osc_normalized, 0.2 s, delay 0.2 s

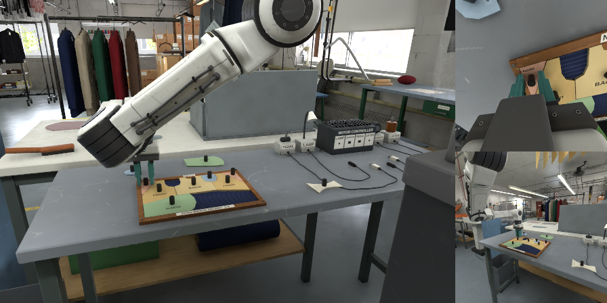R 742 214 888, 0 0 -100, -17 -99 0, 27. Base. Camera -170 281 1295, 88 -33 -33, -35 -94 1

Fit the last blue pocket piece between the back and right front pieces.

[0.001, 0.000, 0.072, 0.000, 0.000, 0.000, 0.18, 0.000, 0.000, 0.000]
